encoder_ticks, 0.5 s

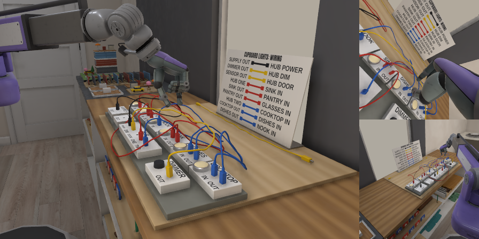R joints 61 94 183 27 -66 -68, 478 -614 1032, -2 -23 -97, 100 -4 -1, 6, tips 15 30 122, 15 65 123, 6 36 87, -9 31 78, -19 32 70. Torso joints 686. Base. Camera 98 -1245 1212, 51 81 -30, 84 -54 -1
2742,3117,183,2353,1296,1273,6,15,30,122,15,65,123,6,36,87,-9,31,78,-19,32,70,686,0,0,2048

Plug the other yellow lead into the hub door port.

2620,3124,181,2334,1254,1479,5,15,30,122,15,65,122,6,36,87,-9,31,78,-18,33,70,686,0,0,2048
